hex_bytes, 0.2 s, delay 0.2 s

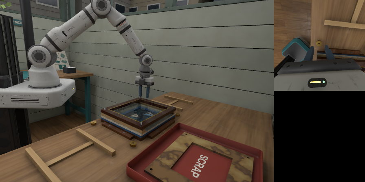R 61 285 966, 1 100 -1, 88 -2 -47, 38. Base. Camera 351, 1 26 97, 100 -5 0

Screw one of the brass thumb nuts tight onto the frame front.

8017FB853800800800A7E800800800
